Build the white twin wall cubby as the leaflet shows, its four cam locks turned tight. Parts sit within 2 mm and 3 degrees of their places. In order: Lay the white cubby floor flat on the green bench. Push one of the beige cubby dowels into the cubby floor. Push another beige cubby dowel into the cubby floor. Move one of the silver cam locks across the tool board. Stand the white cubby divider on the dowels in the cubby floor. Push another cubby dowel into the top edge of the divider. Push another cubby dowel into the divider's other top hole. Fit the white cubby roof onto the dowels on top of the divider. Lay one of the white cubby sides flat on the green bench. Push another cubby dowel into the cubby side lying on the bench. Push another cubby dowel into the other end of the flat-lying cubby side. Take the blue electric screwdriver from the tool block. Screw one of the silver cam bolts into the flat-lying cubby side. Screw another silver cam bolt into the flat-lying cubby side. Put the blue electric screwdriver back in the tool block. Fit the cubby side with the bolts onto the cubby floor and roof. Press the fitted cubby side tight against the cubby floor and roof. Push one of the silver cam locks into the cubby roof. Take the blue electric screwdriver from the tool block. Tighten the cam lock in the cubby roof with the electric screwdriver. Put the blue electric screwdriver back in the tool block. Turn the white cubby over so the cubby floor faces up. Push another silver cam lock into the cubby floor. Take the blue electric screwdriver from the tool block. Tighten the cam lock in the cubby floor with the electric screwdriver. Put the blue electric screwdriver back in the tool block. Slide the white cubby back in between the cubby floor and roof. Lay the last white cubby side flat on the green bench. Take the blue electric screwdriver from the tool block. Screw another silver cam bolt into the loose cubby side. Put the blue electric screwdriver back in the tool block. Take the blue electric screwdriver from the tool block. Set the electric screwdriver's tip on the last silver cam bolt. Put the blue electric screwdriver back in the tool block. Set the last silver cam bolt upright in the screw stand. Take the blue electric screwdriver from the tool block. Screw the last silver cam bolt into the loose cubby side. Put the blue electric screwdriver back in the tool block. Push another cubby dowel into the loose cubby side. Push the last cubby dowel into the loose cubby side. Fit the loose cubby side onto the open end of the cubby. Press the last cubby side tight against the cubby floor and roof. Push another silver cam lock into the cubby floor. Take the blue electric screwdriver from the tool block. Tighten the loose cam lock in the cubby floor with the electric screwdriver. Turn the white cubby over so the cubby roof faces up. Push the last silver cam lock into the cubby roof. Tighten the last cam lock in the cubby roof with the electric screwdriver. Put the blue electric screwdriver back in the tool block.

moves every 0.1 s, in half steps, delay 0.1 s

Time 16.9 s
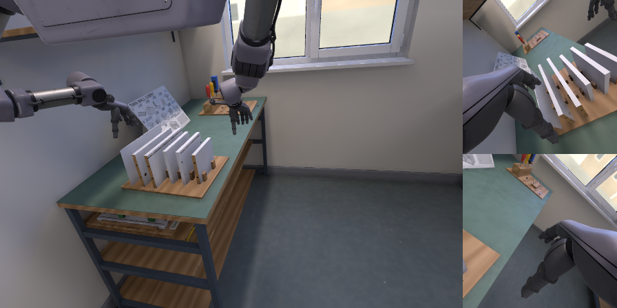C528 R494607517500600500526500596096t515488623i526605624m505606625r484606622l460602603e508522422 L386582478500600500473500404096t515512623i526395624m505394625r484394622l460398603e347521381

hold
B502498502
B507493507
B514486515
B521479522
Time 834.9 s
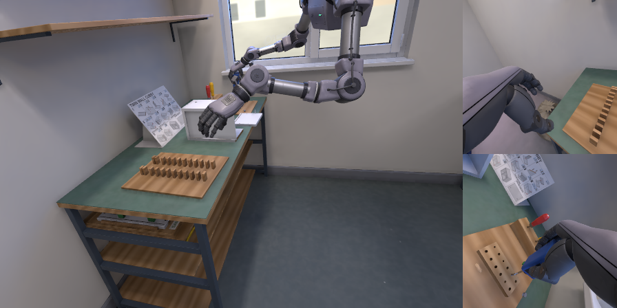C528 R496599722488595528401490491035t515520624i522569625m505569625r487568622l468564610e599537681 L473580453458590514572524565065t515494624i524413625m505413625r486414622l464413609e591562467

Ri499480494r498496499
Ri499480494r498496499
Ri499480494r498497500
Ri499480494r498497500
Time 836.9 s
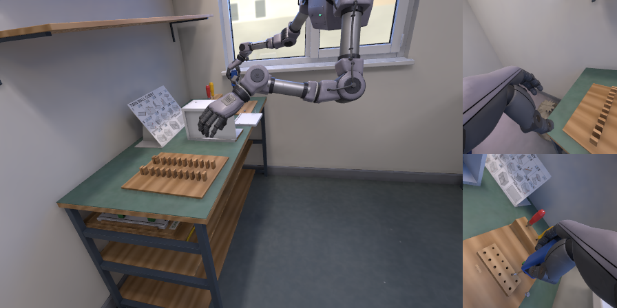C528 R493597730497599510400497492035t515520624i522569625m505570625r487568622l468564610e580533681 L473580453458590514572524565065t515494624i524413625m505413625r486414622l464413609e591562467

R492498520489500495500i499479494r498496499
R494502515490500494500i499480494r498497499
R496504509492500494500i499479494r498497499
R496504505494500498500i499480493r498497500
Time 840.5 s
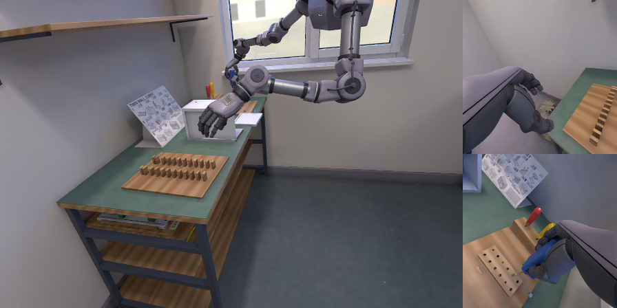C528 R491596734501600500400501492035t515520624i522569625m505570625r487568622l468564610e564527679 L473580453458590514572524565065t515494624i524413625m505413625r486414622l464413609e591562467

R502500494i499479493r498496499
R502500494i499479493r498496499
R502498496i499479493r498496499
Ri499479493r498496499
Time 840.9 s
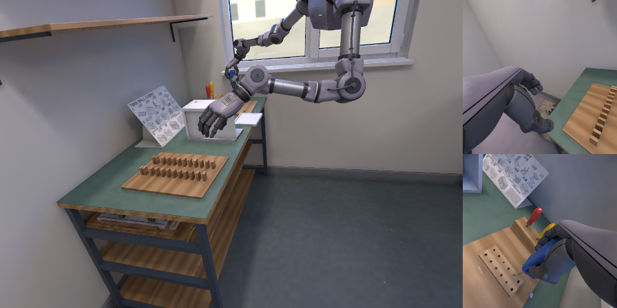C528 R491596733501600500400501492035t515520624i522569625m505570625r487567622l468564610e567528679 L473580453458590514572524565065t515494624i524413625m505413625r486414622l464413609e591562467

R501500498i499479493r498497499
Ri499479493r498497500
Rt505539486i499479493r498497500
Ri499479493r498497500
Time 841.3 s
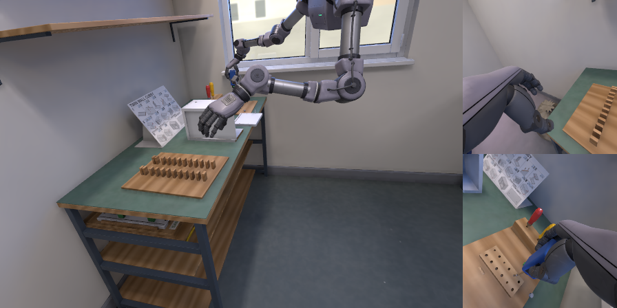C528 R491596733501600500400501492035t515520624i522569625m505570625r487568622l468564610e568529679 L473580452458590514572524565065t515494624i524413625m505413625r486414622l464413609e591562467

Ri499479493r498496499
Rt504539486i499479493r498496499
Ri499479493r498496499
Ri499479493r498497500
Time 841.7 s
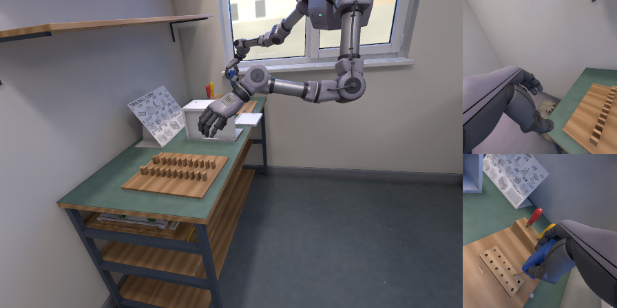C528 R491596733501600500400501492035t516520624i522569625m505570625r487567622l468564610e568529679 L473580452458590514572524565065t515494624i524413625m505413625r486414622l464413609e591562467

R499498497i499479493r498497500 B500499500
R498498490i499479493r498497499 B499496500
R495500485i499479493r498496499 B498492500
R495500481i499479493r498496499 B498489500
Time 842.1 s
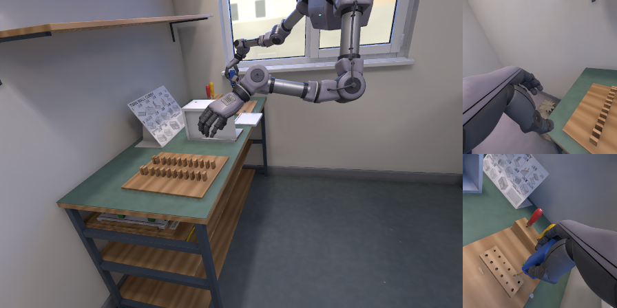C528 R491596732501600500400501492035t516520624i522569625m505570625r487567622l468564610e570530681 L473579453458590514572524565065t515494624i524413625m505413625r486414622l464413609e591562469

R494500478t503539486i499479493r498497500 B497488500
R494500478i499479493r498497500 B497489500
R495500481i499479493r498496499 B497490500
R497500486i499479493r498496499 B498492500
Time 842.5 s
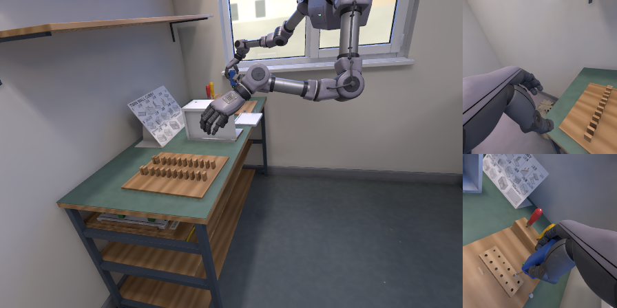C528 R491596733501600500400501492035t515520624i522569625m505570625r487568622l468564610e575533685 L475580458458590514572524565065t515494624i524413625m505413625r486414622l464413609e593562474

Ri499479493r498496499
R499500497i499479493r498496499
Ri499479493r498496499
Ri499479493r498496499
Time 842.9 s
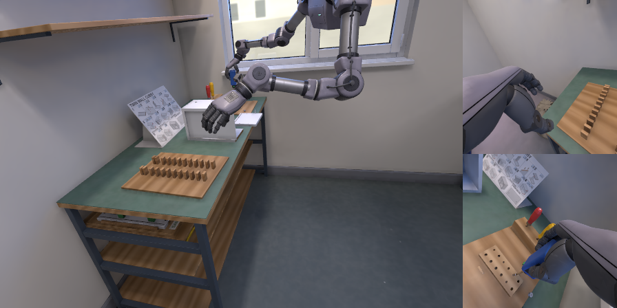C528 R491596733501600500400501492035t515520624i522569625m505570625r487567622l468564610e576533686 L475580460458590514572524565065t515494624i524413625m505413625r486414622l464413609e593562475

Ri499479493r498496499
Ri499479493r498496499
Ri499479493r498496499
Ri499479493r498497499
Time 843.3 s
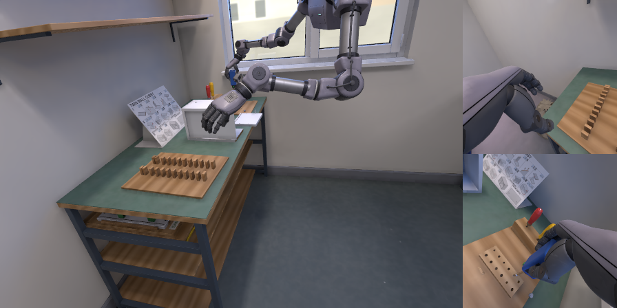C528 R491596733501600500400501492035t515520624i522569625m505570625r487567622l468564610e576533686 L475580460458590514572524565065t515494624i524413625m505413625r486414622l464413609e593562475

Ri499479493r498497499
Ri499479493r498497500
R500498500i499479493r498497500
Ri499479493r498497500
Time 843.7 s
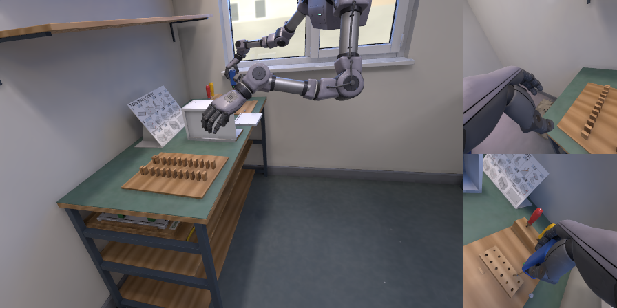C528 R491596733501600500400501492035t515520624i522569625m505570625r487568622l468564610e576533686 L475580460458590514572524565065t515494624i524413625m505413625r486414622l464413609e593562475

R501500498i499479493r498496499
Ri499479493r498496499
R502500501498500499500i499479493r498496499
R501498503i499479493r498496499
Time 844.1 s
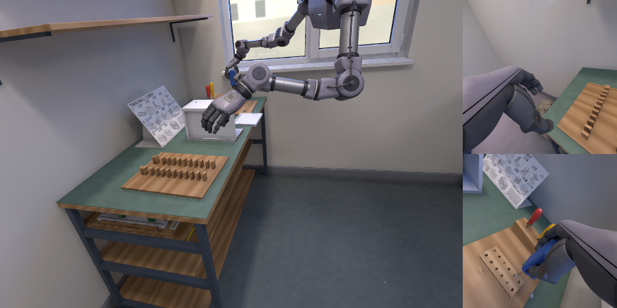C528 R491596733501600500400501492035t515520624i522569625m505570625r487567622l468564610e576533686 L475580460458590514572524565065t515494624i524413625m505413625r486414622l464413609e593562475

R501498503496500500500i499479493r498496499
Ri499479493r498496499
R499498502i499479493r498497499
R499498502496500498500i499479493r498497499
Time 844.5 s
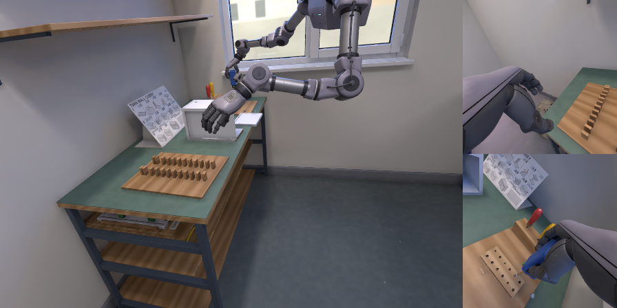C528 R491596733501600498400501492035t515520624i522569625m505570625r487567622l468564610e575532687 L475580460458590514572524565065t515494624i524413625m505413625r486414622l464413609e593562475

R501498503i499479493r498497499
R501498503496500498500i499479493r498497500
Ri499479493r498497500
R499498502497500501500i499479493r498497500
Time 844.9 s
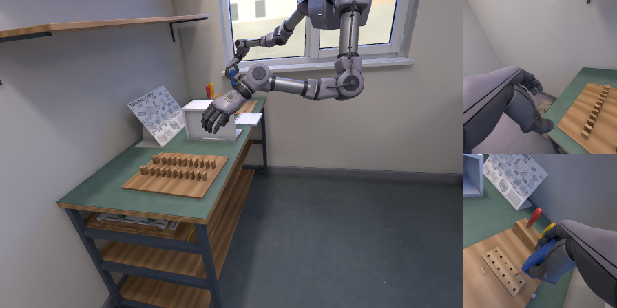C528 R491596733502600495400501492035t515520624i522569625m505570625r487568622l468564610e573531686 L475580460458590514572524565065t515494624i524413625m505413625r486414622l464413609e593562475

Ri499479493r498495499
Ri499479493r498495499
R498498499i499479493r498495499
Ri499479493r498495499
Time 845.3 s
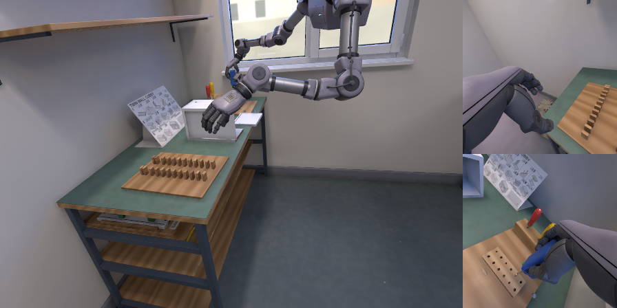C528 R491596733501600495400501492035t515520624i522569625m505570625r487567622l468564610e572531686 L475580460458590514572524565065t515494624i524413625m505413625r486414622l464413609e593562475

Ri499479493r498495499
Ri499479493r498495499
Ri499479493r498495499
Ri499479493r498495499
Ri499479493r498495499
Ri499479493r498495499
R499494502i499479493r498495499
R499488502i499479493r498495499
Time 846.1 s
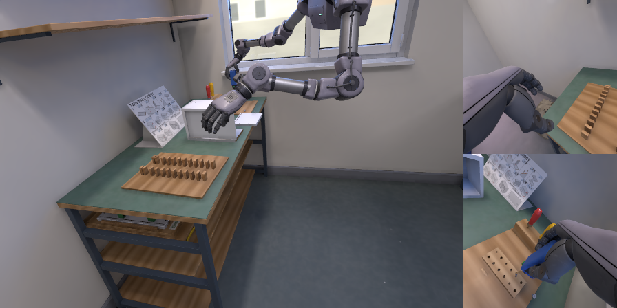C528 R491596733501600495400501492035t515520624i522569625m505570625r487567623l468564610e572531686 L475580460458590514572524565065t515494624i524413625m505413625r486414622l464413609e593562475

R500488500503500499500i499479493r498495499
R502494496504500500500i499479493r498494498
R501500492506500500500i499479493r498494498
R501500492508500501500i499479493r498494498
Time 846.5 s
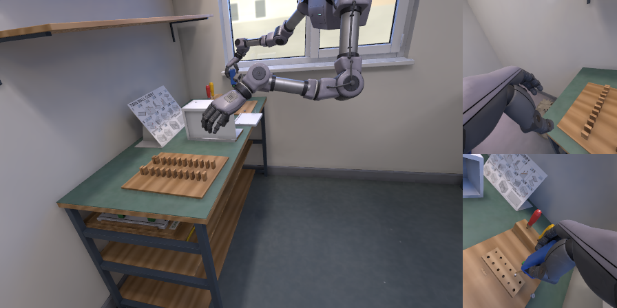C528 R491595733501600497400501492035t515520624i522569625m505570625r487567622l468564610e576532687 L475580460458590514572524565065t515494624i524413625m505413625r486414622l464413609e593562475

R500500494506500500500i499479493r498495499
Ri499479493r498495499
Ri499479493m500486495r498495499
Ri499479493r498495499
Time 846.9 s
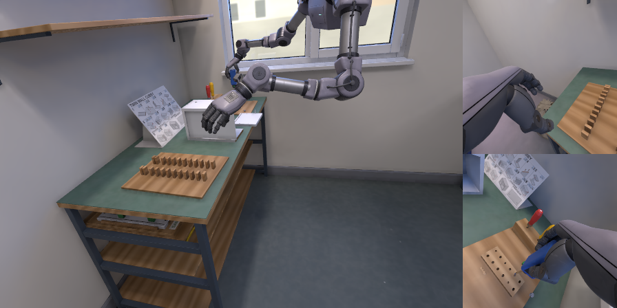C528 R492595732501600500400501492035t515520624i522569625m505570625r487567622l468564610e578533687 L475580460458590514572524565065t515494624i524413625m505413625r486414622l464413609e593562475

Ri499479493r498495499
Ri499479493r498495498
Ri499479493r498494498
Ri499479493r498495498
Ri499479493r498495499
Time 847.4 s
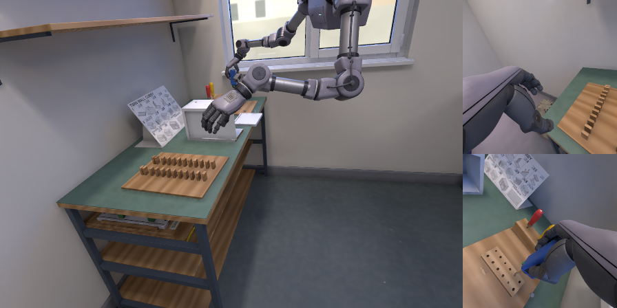C528 R492595732501600500400501492035t515520624i522569625m505570625r487567622l468564610e578533687 L475580460458590514572524565065t515494624i524413625m505413625r486414622l464413609e593562475

Ri499479493r498496499
Ri499479493r498496499
Ri499479493r498495499
R500500500i499479493r498495499
R500502500i499479493r498495499
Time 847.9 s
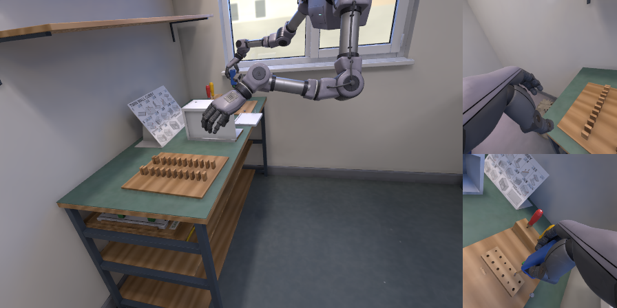C528 R492595732501600500400501492035t515520624i522569625m505570625r487568622l468564610e578533687 L475580460458590514572524565065t515494624i524413625m505413625r486414622l464413609e593562475

R498504499i499479493r498495499
R497502501i499479493r498495499
Ri499479493r498495499
Ri499479493r498495498
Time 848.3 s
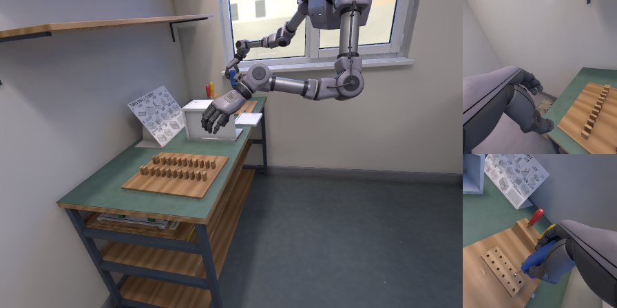C528 R491596732501600500400501492035t515520624i522569625m505570625r487568622l468564610e577533687 L475580460458590514572524565065t515494624i524413625m505413625r486414622l464413609e593562475

R500500500i499479493r498494498
R499500502i499479493r498495498
R500500504i499479493r498495499
R500500504i499479493r498495499
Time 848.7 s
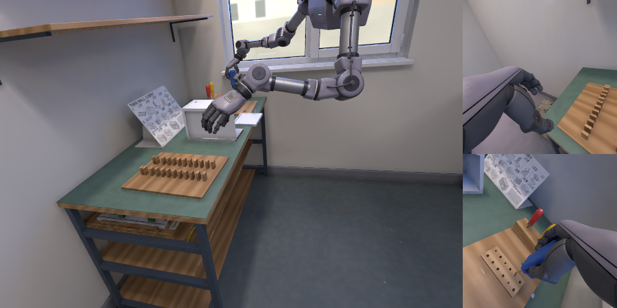C528 R491596732501600500400501492035t515520624i522569625m505570625r487567622l468564610e577533687 L475580460458590514572524565065t515494624i524413625m505413625r486414622l464413609e593562475

R498498504i499479493r498495499
R498498504i499479493r498495499
R498500504i499479493r498495499
R500500504i499479493r498495498
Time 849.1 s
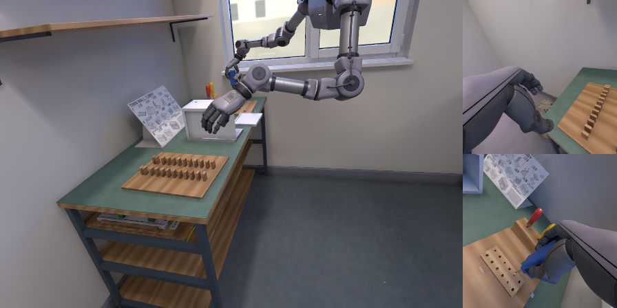C528 R491596733501600500400501492035t515520624i522569625m505570625r487568622l468564610e576533686 L475580460458590514572524565065t515494624i524413625m505413625r486414622l464413609e593562475

R500498504i499479493r498494498
R500498504i499479493r498494498
R498498504i499479493r498495499
R498498504i499480493r498495499
